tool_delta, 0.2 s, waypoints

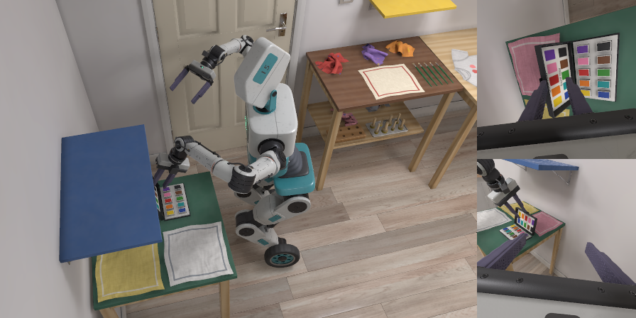R -241 1338 1532, -60 38 -71, -76 0 65, 128. L -320 1483 1119, -48 87 -11, 84 49 21, 40. Base. Camera 2419, 1 76 65, 100 -1 0

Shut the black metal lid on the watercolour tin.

R500500500 L494478502509500500500
